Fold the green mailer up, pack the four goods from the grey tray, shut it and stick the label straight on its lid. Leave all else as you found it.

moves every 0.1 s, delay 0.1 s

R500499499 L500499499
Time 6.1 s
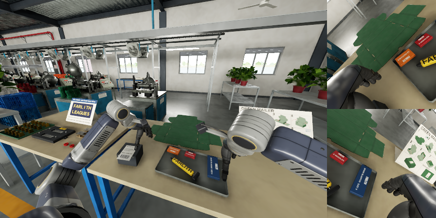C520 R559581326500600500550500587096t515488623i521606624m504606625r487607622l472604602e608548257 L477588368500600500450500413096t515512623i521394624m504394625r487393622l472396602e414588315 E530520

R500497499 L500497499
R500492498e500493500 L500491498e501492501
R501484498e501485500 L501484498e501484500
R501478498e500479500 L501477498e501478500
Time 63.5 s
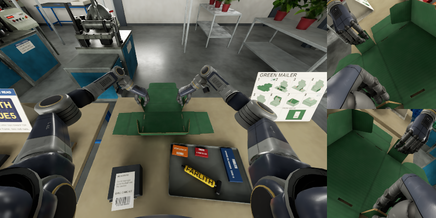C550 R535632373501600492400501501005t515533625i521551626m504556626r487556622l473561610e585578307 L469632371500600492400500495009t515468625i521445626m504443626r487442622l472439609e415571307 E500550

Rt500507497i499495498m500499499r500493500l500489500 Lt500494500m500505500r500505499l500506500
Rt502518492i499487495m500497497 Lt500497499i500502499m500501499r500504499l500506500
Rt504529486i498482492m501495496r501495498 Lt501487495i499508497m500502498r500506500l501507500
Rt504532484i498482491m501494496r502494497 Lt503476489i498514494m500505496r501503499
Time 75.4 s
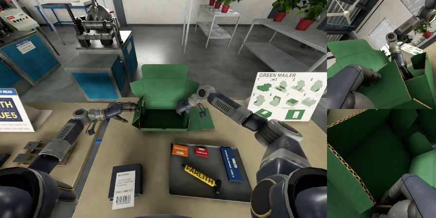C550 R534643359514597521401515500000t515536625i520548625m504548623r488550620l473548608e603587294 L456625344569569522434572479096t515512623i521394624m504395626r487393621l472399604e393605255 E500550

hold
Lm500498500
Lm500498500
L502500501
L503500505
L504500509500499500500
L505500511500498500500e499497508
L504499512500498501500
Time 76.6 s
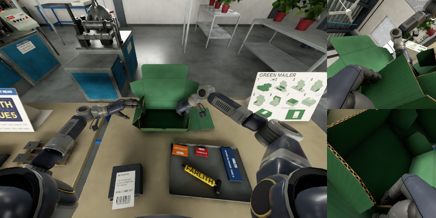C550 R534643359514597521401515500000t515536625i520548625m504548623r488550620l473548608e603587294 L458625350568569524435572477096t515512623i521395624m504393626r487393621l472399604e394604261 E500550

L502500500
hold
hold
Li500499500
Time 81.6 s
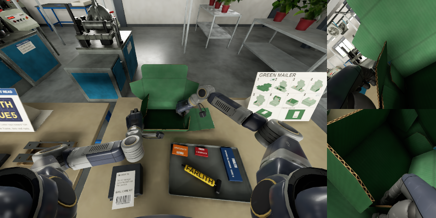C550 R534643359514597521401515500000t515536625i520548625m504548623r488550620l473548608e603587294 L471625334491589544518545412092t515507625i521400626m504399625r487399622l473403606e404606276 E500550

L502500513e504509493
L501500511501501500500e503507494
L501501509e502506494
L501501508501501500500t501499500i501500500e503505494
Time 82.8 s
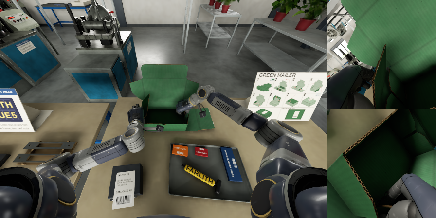C550 R534643359514597521401515500000t515536625i520548625m504548623r488550620l473548608e602587294 L472625341493588547513547413096t514510623i521397625m504399625r487398622l473401605e405610271 E500550

L507499500507516501500t502500501i501497499m500496500r500496500l499496498
L508501500506517500500i501496499r500497500
L507503500504517499500t503499501i501495499
L506504500502518499500t502498501i501499500r500502500l500501500
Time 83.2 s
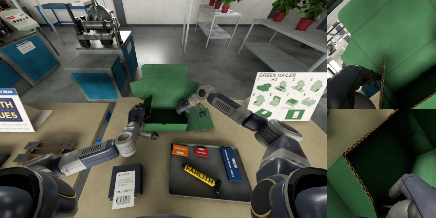C550 R534643359514597521401515500000t515536625i520548625m504548623r488550620l473548608e603587294 L475625341504584554494555416096t515512623i521395624m504395625r487395622l472397603e397604268 E500550

L506505500499518500500t500494502i500504502m500502500r500506500l500504502
L505506500497518501500t499491502i500506502
L504506501496518501500t499492502i500506502m500502500e482459508
L503507501496518502500t499492502i500505501m500502500r500503500l500502501e485446519
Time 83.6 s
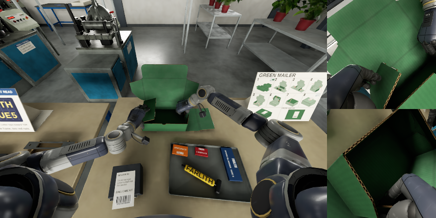C550 R534643359514597521401515500000t515536625i520548625m504548623r488550620l473548608e603587294 L477626340518585550472553420096t516510624i520397625m504397625r487400622l472400605e388592267 E500550

L499505497495518503500t498495502i501502501r500501500l500501500e489436521
L494503493494519504500t498499501i501499500m500499500r500497500l500498499e492435513
L492501492495521503500t497504499i501496499m500497500r500493500l500496498e492451498
Re497505500 L492500493497522501500t499503499i501500500m500503500r500502500l500501501e493475487
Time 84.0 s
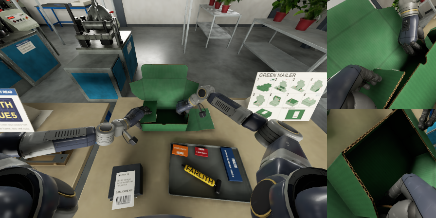C550 R534643359514597521401515500000t515536625i520548625m504548623r488550620l473548608e602587294 L476628337526589537448545427094t516506625i520397625m504397625r487399622l472400604e382566273 E500550

L493500497499523500500i501505501l500499500
L495500501500523499500i500505501r500504500l500501500e494521480
L497501507501523498500i500506500m500505500r500502500l500503501e499538485
L498502511501522498500t500494501i500502500m500501500e506546494
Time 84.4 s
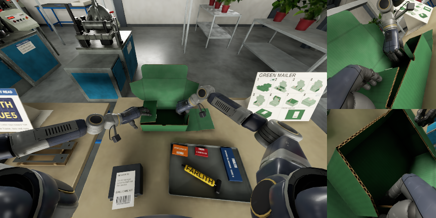C550 R534643359514597521401515500000t515536625i520548625m504548623r488550620l473548608e602588294 L473628337538589525426546451094t515509624i521400625m504400625r487402622l473403606e380569265 E500550

L499501514501522497500t500480503i500509502m500505501
L500501515501522497500t500472502i500513502m500507500r500503500l499500500
L503500517501522496500t501472500i499515502m500508500r500503500e520527526
L505500518501521495500t501476497i499515501m500508500r500504500l500499500e524526530
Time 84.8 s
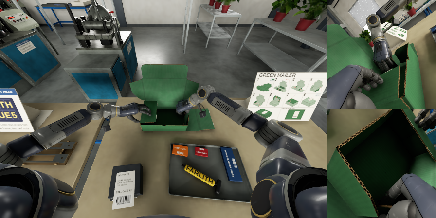C550 R534643359514597521401515500000t515536625i520548625m504548623r488550620l473548608e602588294 L473628343549586512417551479059t516482627i521410627m504407625r488405622l473407608e386584271 E500550

L505501512501514497500t501482496i499514500m500508500r500505500l500501501e519517523
Lt498516498i500500498m500504500r500507500l500503501
L505500502500501500500t497522498i500496497m500499500r500503500l500502501
Lt496524497r500501500
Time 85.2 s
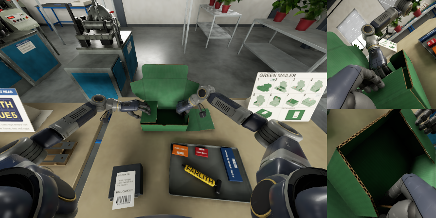C550 R535643359514597521401515500000t515536625i520548625m504548623r488550620l473548608e603588294 L474628346553584506416554490060t516489625i521414626m504413625r488411622l473411609e391588276 E500550

Lt499508499i501496498
Lt500499500i500499500
Li500505501m500502500r500502500l500503501
L503502501500503503500t501494501i500507501m500505500r500505500l500505501
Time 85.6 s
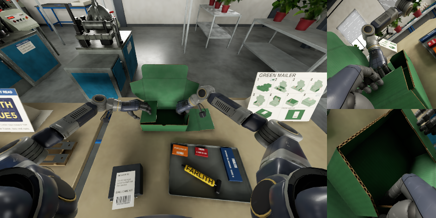C550 R534643359514597521401515500000t515536625i520548625m504548623r488550620l473548608e603588293 L474628346553584506416554490070t515497624i521412625m504411625r488411622l473409609e391588276 E500550

L505504503500506506500t500494501i500507501
L505505504499505510500t500494500i500506500m500505500r500505500l500503500
L504507503499503514500t500493500i500500501m500498500r500505500l500503499
L503508502499501516500t500500499i500501500m500501500r500506500l500505500
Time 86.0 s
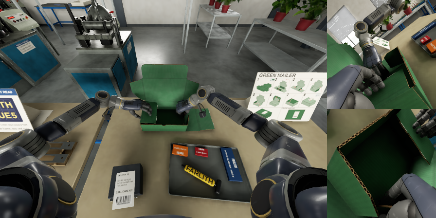C550 R534643359514597521401515500000t515536625i520548625m504548623r488550620l473548608e602588294 L475629347544590502411544495059t515490624i521418625m504416625r488417622l473415610e392585281 E500550

L502508501499500516500t500496500i500504500m500502500r500504500e501473515
L501507501499500516500r500501500e503471516
L500507501499500516500t500494500i500506500m500504500r500501500l500504500e505472516
L499508500499500516500t500495500i500506500m500504500r500501500l500504500e507475515
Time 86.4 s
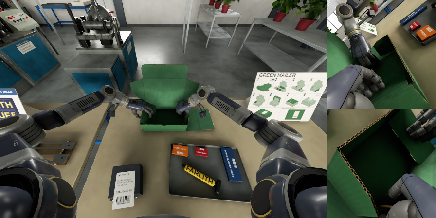C550 R534643359514597521401515500000t515536625i520548625m504548623r488550620l473548608e602588294 L474633348520598501402520495052t515486624i521420625m504418625r488421622l473420610e394571290 E500550

L499508500499500516500t500495500i500506500m500504500l500505500e509475515
L498507501499500515500t500495500i500506500m500504500r500501500l499504500e510475514
L497506501500500514500t500496500i500506500m500504500r500501500l499504500e511477514
Re499503500 L497504501500500509500t500496499i500506499m500505499l500504500
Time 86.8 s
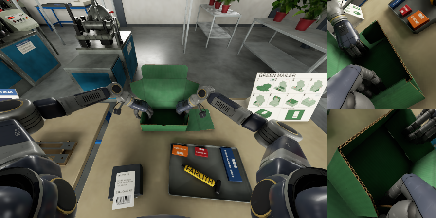C550 R534644359514597521401515500000t515536625i520548625m504548623r488550620l473548608e602588293 L472635348500600500400500495042t515480624i521425625m504422625r488422622l472425610e397563295 E500550

L499502500500500504500t500496499i499506499m500504500r500501500l500504500
Lt500496499m500504500l500504500
Lr500501500
Lt500498500i500505500m500503500
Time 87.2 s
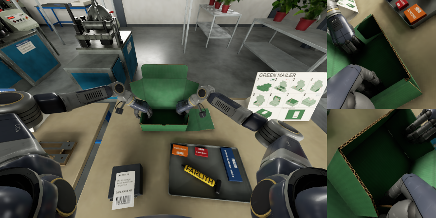C550 R534643359514597521401515500000t515536625i520548625m504548623r488550620l473548608e603587294 L472636347494600500400494495033t515475623i521428625m504427625r488423622l472430610e399558297 E500550

Lt500498500i500506500r500501500l500502500
Lt500498500m500503499
Lt500498500i500506499m500503500r500501500l500502500
L500502501502500499500t500498500i500506499m500503500l500502500
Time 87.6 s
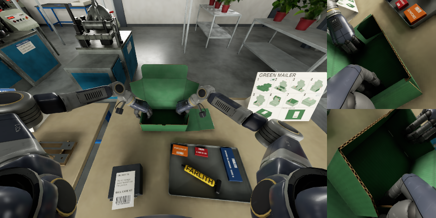C550 R534643359514597521401515500000t515536625i520548625m504548623r488550620l473548608e602587294 L472636347494600500400494495029t516474623i521430626m504428625r488424622l472432610e399558297 E500550

L500504504506501497500t500498500m500503500r500501500
L499506506509501495500t500498500i500506499m500503500l500502500
L498508507510501494500t500497500i500506499m500503500r500501500l500502500
L499509506509501496500t500496499i500506499m500503499r500501500l500502500
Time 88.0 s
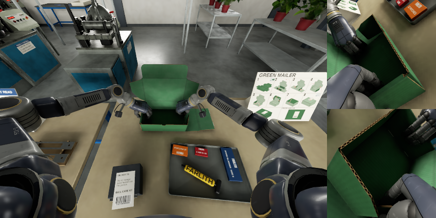C550 R534643359514597521401515500000t515536625i520548625m504548623r488550620l473548608e602587294 L472638350501599511400501496024t516471623i521433625m504432625r488425622l472435610e395563294 E500550

L499511506507501500500t500495499i499507499m500504499r500502500l500502500
L499512504503500503500t500494498i499508498
L499514502501499506500i499509498r500502500
L498514502500499506500t500492498r500502500
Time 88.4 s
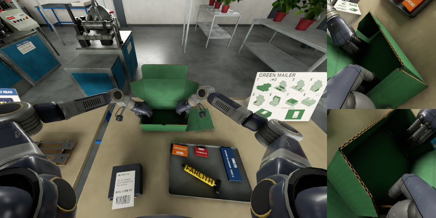C550 R534643360514597521401514500000t515536625i520548625m504548623r488550620l473548608e602587294 L473640351500599517400500497022t516470623i521433625m504432625r488426622l472436610e395565294 E500550

Lt501490498i500510498
Lt501489497m500504499r500502499
Lt501488497i500511497r500502499
Lt501487496m500505499
Lt501486496i499512497r500501500
Lt501485496i499513497
L496509501t502484495m500506499r500501500
Lt502483495i500514497r500501500
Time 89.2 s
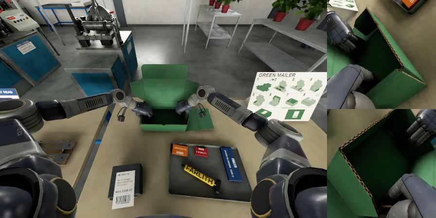C550 R534643360514597521401514500000t515536625i520548625m504548623r488550620l473548608e602587294 L473641352496598517400497496023t515470623i521433625m504432625r488431621l472436610e397563295 E500550

Lt502482494i500515496r500502500
Lt502481494m500507498
Lt502480493i499516496r500502500
Lt502479492r500502500
Lt502478492i499517495
Lt503477492m501507498r500502500
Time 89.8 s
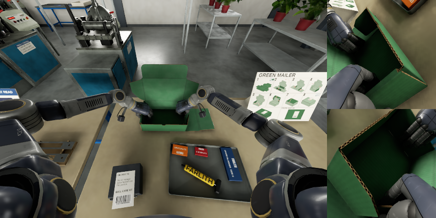C550 R534643360514597521401514500000t515536625i520548625m504548623r488550620l473548608e602587294 L473641352496598517400497496022t515470623i521433625m504433624r488432621l472437610e397563295 E500550

Lt503476491i500518495m501508498r500503500
hold
Lt503475490r500503499
hold
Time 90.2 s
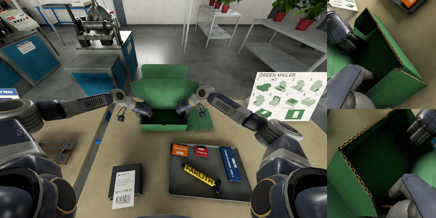C550 R534643360514597521401514500000t515536625i520548625m504548623r488550620l473548608e602587294 L472641352496598517400497496019t516469623i522435625m505434624r488434621l472437610e397563295 E500550

L496509501500500496500
L496509500500502490500
L495508500500503487500
L496507501500502486500e494534482
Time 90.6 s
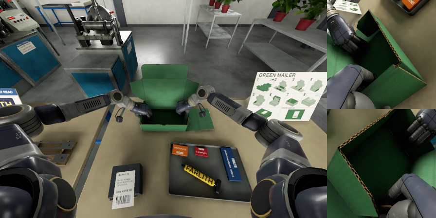C550 R534643360514597521401514500000t515536625i520548625m504548623r488550620l473548608e602587294 L472641352504598518400504498016t516467622i522436625m505435624r488435621l472436610e394569292 E500550

L499507501500501490500t502481493i499516495m500506498r500503500l501502499e498521490
Le500509496
Li499514495r500503499l500505499
Lr500504499l500504499
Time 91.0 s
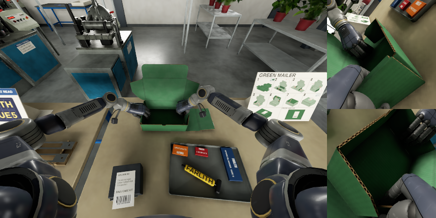C550 R535643360514597521401515500000t515536625i520548625m504548623r488550620l473548608e603587294 L471642352518597518402518500010t516463620i522439625m505437624r488436621l473436609e393577287 E500550

hold
Lt502484494i499511496
hold
hold
L504505500499499505500t501491497i499506498m500501499r500501500l500502500
